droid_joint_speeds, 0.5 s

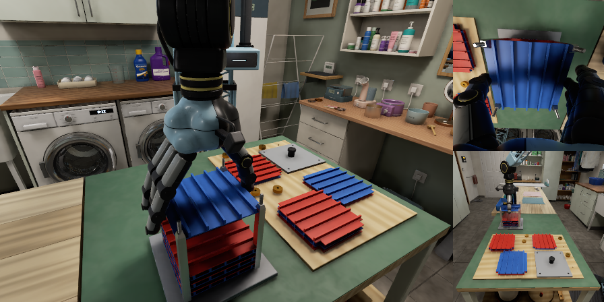R joints -11 57 -17 76 19 51 56, 868 8 159, -1 0 -100, 39 -92 0, 144, tips 0 -86 176, 30 98 175, 0 82 179, -30 95 176. Torso joints 703. Base. Camera 1213 17 413, -89 7 -44, 7 100 1

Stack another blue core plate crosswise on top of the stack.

[0.02, 0.17, 0.04, -0.04, 0.03, -0.14, -0.01, 0.15, 0.000, 0.000, 0.000, 0.000, 0.000, 0.000, 0.000, 0.000, 0.000, 0.000, 0.000, 0.000, 0.000, 0.000, 0.000, 0.000]
